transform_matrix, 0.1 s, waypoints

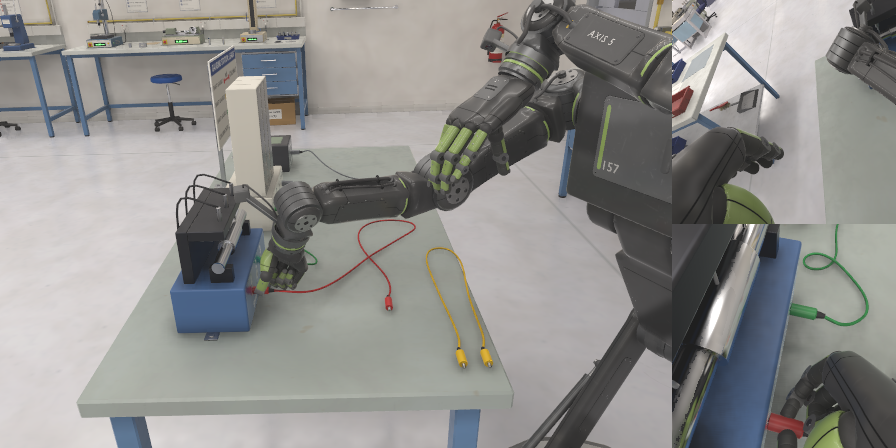R 686 -262 920, 52 3 -85, -52 -78 -35, 1, tips 14 36 105, 18 58 108, 7 45 63, -10 43 56, -22 42 51. L 426 -9 1188, 0 0 -100, -100 0 0, 96, tips 15 12 123, 21 -106 124, 4 -106 125, -13 -107 122, -28 -104 102. Base. Camera 886 579 1446, -36 -84 -41, -91 40 -3
right matrix: 0.671 -0.524 0.525 0.686 -0.630 -0.776 0.029 -0.262 0.392 -0.350 -0.851 0.920; gripper: 0.001; thumb: 0.014 0.036 0.105; index: 0.018 0.058 0.108; middle: 0.007 0.045 0.063; ring: -0.010 0.043 0.056; little: -0.022 0.042 0.051
left matrix: 0.001 -1.000 -0.002 0.426 -1.000 -0.001 0.000 -0.009 0.000 0.002 -1.000 1.188; gripper: 0.096; thumb: 0.015 0.012 0.123; index: 0.021 -0.106 0.124; middle: 0.004 -0.106 0.125; ring: -0.013 -0.107 0.122; little: -0.028 -0.104 0.102
base: 0.000 0.000 0.000

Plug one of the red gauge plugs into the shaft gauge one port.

right matrix: 0.679 -0.509 0.529 0.692 -0.615 -0.788 0.031 -0.266 0.401 -0.347 -0.848 0.922; gripper: 0.000; thumb: 0.021 0.058 0.090; index: 0.024 0.034 0.090; ring: -0.011 0.043 0.056; little: -0.021 0.041 0.052
left matrix: 0.001 -1.000 -0.001 0.426 -1.000 -0.001 0.001 -0.009 -0.001 0.001 -1.000 1.188
